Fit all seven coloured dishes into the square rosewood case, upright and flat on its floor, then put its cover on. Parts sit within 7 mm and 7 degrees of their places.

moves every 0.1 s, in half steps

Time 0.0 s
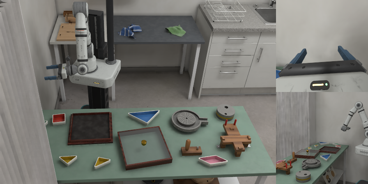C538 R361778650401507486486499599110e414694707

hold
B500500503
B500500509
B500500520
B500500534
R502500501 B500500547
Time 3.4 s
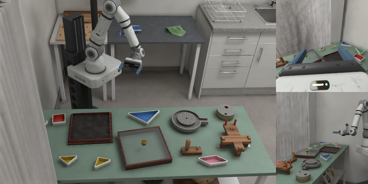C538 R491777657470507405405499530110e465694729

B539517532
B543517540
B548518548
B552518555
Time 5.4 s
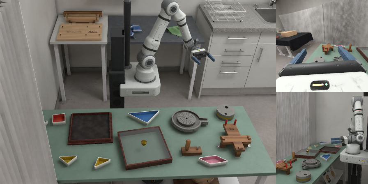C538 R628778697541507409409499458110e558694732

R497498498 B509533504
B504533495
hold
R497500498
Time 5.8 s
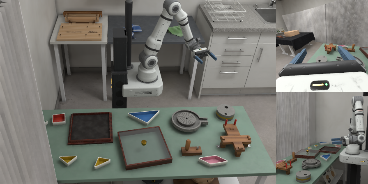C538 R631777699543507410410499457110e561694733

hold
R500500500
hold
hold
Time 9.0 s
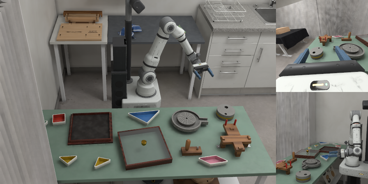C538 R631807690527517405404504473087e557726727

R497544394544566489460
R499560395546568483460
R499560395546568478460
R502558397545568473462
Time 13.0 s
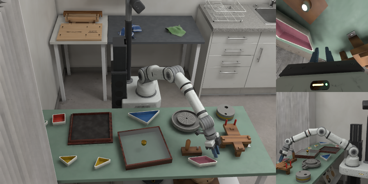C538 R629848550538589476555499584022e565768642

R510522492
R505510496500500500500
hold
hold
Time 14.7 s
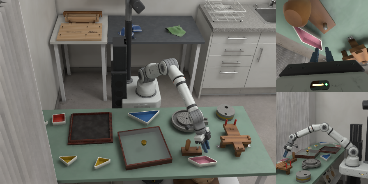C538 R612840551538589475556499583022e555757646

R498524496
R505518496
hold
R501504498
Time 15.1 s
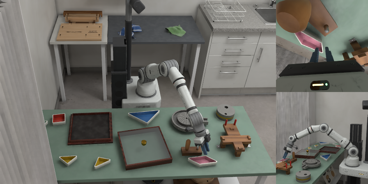C538 R613843550538589475556499583022e556758645

hold
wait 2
R486496495
R471492490
R449486482502502501500
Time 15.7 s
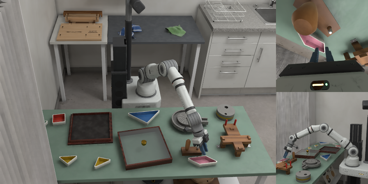C538 R610842549538589475556499583022e555758645

R438482477
R431484473
R435488475
R446498476502500501500
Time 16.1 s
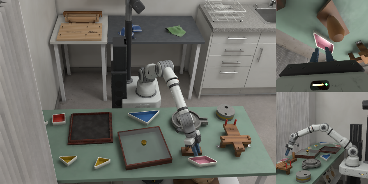C538 R596839543537589475557499582022e549758643

R460504477
R479512485
R494510491
R502508497
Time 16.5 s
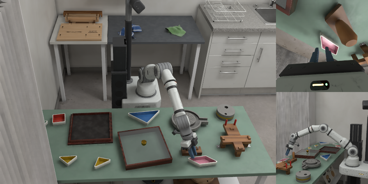C538 R592841540537590476557499582022e546760640

hold
hold
hold
R505514496
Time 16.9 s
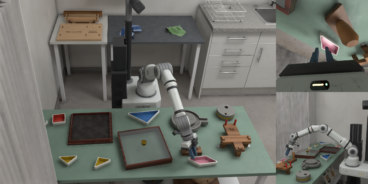C538 R592841540537590476557499582022e547761640

R512530493
R517544490
R518542488
R514534490
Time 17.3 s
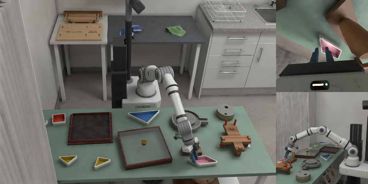C538 R596849538537590476557499582022e548766637

R510522492
R505510496
R501502498
hold
hold
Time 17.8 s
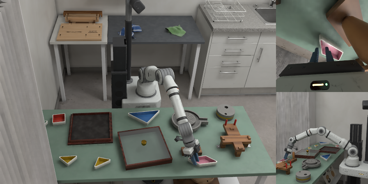C538 R596852538537590476557499582022e549768636

R500500500499500502478
hold
hold
hold
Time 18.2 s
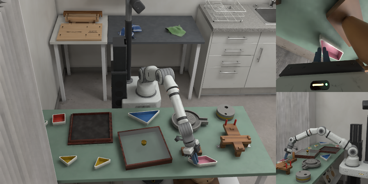C538 R596852538536590475557500582006e550768636

hold
hold
R500490500
R499472502
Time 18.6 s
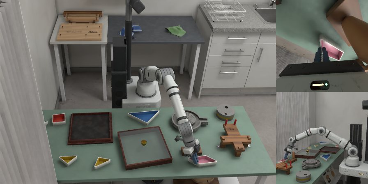C538 R596851537536590475557500582004e550768636

R499446502
R497422505
R493406507
R487398513
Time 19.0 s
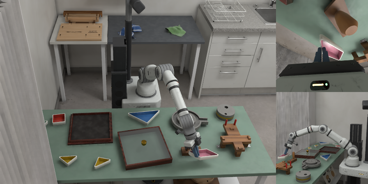C538 R596838538536590475557500582004e548762640

R477402523
R465408537501502498500
R448430552501504498500
R431458569500506500500
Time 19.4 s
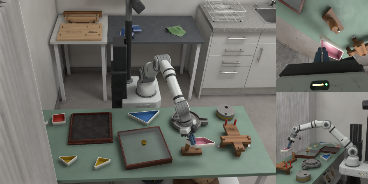C538 R587819547536590475558500581004e544751648

R422484580500506500500
R418494585
R418498585503504499500
R418500585503506499500
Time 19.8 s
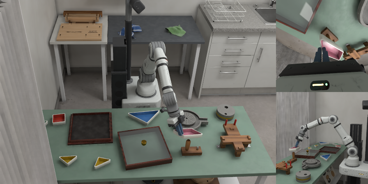C538 R571818563535590473561499579004e535737664

R415500585502506501500
R415500585500506500500
R418502585
R419506583502506501500
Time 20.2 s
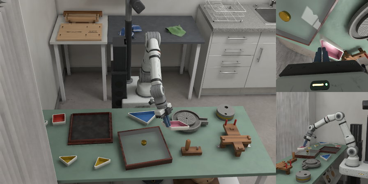C538 R554818580535589471564500577004e529728680

R427522576
R438542562502504501500
R457558541
R475560522
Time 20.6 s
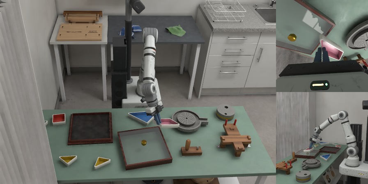C538 R542827591533590471566500575004e525725687

R490550510
R495534504
R499518502
hold
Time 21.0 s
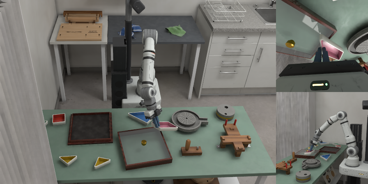C538 R541833592533590471566500575004e525726684

hold
R500498500
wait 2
B497500500
B491500500
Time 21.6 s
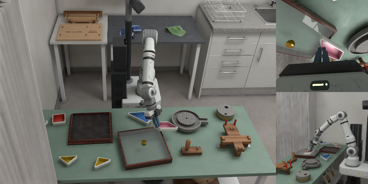C538 R541833591533590471566500575004e524726684

B484500500
B477500500
B471500500
B465500500
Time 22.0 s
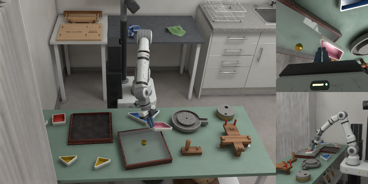C538 R531833591533590471566500575004e516726684

B459500500
B454500500
B450500500
B446500500
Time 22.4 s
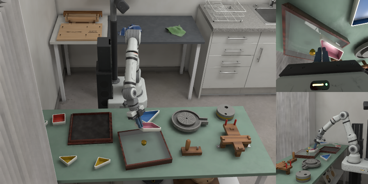C538 R512833589533590471566500575004e498726682

B443500500
B441500500
B440500500
B440500499
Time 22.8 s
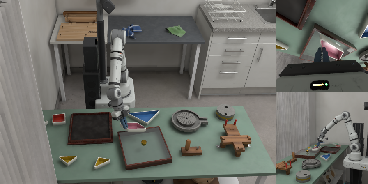C538 R489833588533590471566500575004e475726681

B441500499
B442500499
B445500499
B448500499
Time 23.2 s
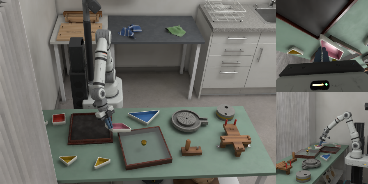C538 R466833586533590471566500575004e452726679

B452500499
B456500499
B461500499
B467500499
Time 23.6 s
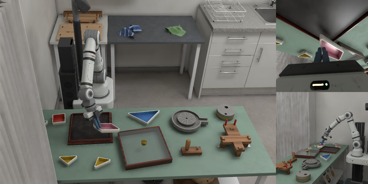C538 R449833585533590471566500575004e434726678

B474500499
B481500499
B487500499
hold
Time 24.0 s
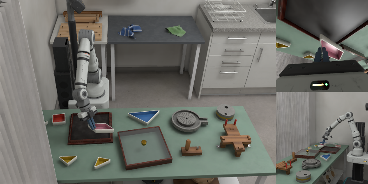C538 R442833585533590471566500575004e426726677

hold
hold
hold
hold
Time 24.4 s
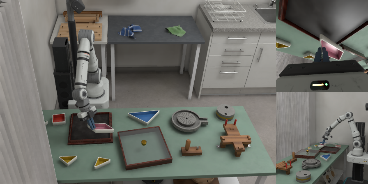C538 R442833585533590471566500575004e425726677

hold
R489492498 B500500500
R478488497500498500500
R460496495500496500500
R453512495500494500500
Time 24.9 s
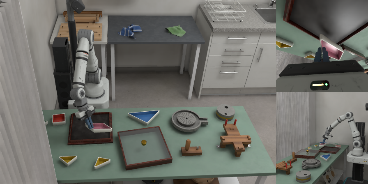C538 R438832584533590472565500576004e424726677

R458526493
R472530495501496498500
R487524498
R496514499
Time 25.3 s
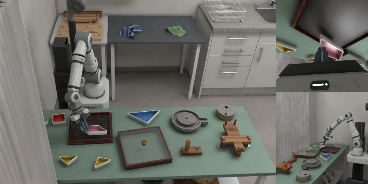C538 R432837583535590473563499578004e421728672

R500506500
R502504501
hold
hold
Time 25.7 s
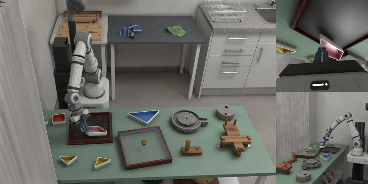C538 R432839583535590473563499578004e421729672

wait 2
R504502501
R508504503502502497500
R509508504
R506508502502502497500
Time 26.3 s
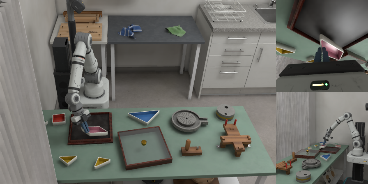C538 R433840583535590473564498577004e421729671

R503510499
R500510500
R500512500
R500512500
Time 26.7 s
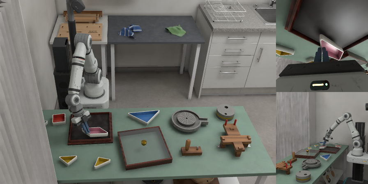C538 R433842583536590474564497577004e421730670

R500512500
R500510500
R500510500
R500512500
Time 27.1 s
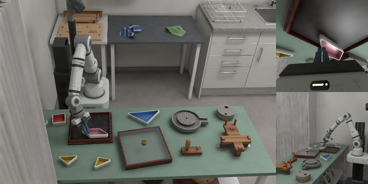C538 R433845583536590474564497577004e421730668

R500512500
R500512500
R500512500
R502512501
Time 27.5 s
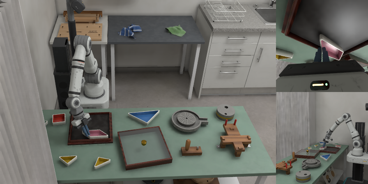C538 R433847583536590474564497577004e420731666

R502510501
R500508500
hold
R500500500
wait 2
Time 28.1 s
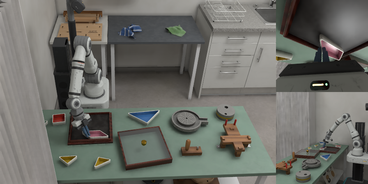C538 R433848583536590474564497577004e420732666

hold
hold
hold
R500500500500500500518
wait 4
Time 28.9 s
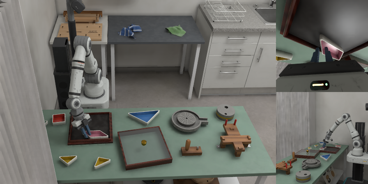C538 R433848583536590474564497577022e420732666

hold
hold
R499490502
R499474502
R506458487498510499500
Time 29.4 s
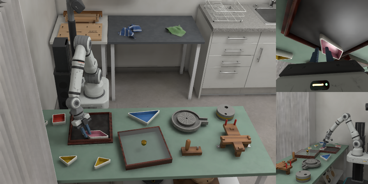C538 R433846583536590474564497577022e421731667

R516450465500526500500
R528458441499544502500
R536470425499558502500
R539486418499564502500
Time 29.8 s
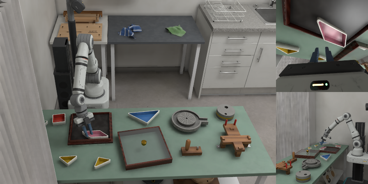C538 R437839575529590467579498562022e425730669

R538494419500564500500
R536500423500562500500
R535502424500560500500
R533506426499558502500
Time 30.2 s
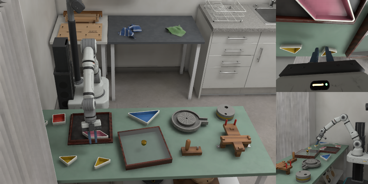C538 R445838558509590458598498518022e431734660

R530508431499556502500
R527512439500550500500
R520516449500540500500
R513518460500530500500
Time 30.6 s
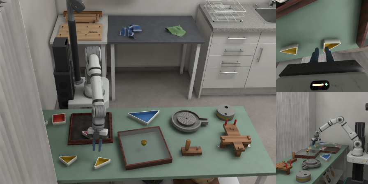C538 R451841545494591458599499484022e438742650

R505516475500516500500
R502514487
R499508494500502500500
hold
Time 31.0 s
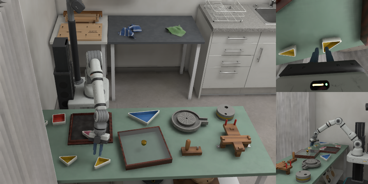C538 R452843542491591459597500477022e440746646

hold
hold
R503514492
R503528485
R502542479500498500500
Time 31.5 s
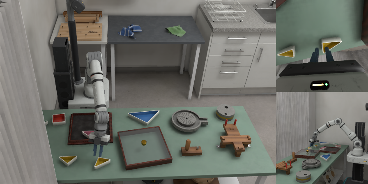C538 R452846540490591459597500477022e440748644

R497542479
R497534483
R498522489
R499510497
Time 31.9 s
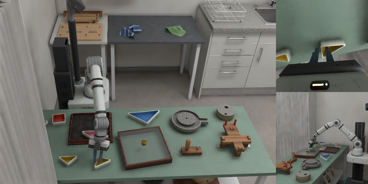C538 R452853537491591459597500477022e441752639

hold
hold
hold
R500500500500500500478
hold
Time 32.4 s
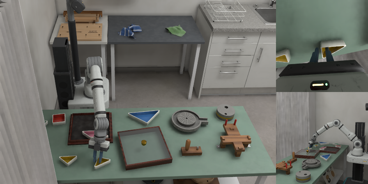C538 R452853537491591459597500477022e441752639

hold
hold
hold
hold
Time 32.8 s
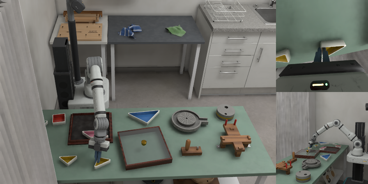C538 R452853537491591459597499477004e441752639

R501490503
R497474508500502500500
R492454526500506500500
R483444554500510500500
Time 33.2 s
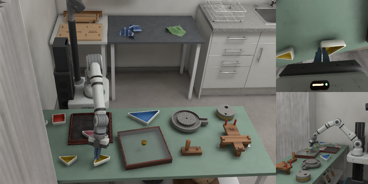C538 R451847540490591459597500475004e440749642

R474444577500514500500
R469454595500518500500
R466464603500522500500
R465470609500522500500
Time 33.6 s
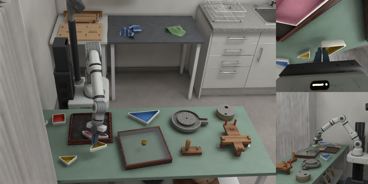C538 R445839556486590460594499465004e437737657

R462476612500522500500
R461482614503522499500
R462486612503522499500
R465488609502522501500
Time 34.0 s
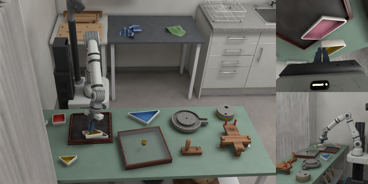C538 R437835581479591463586499450004e434728674

R466494603500522500500
R468502597500520500500
R473514583502516501500
R479524566502512501500
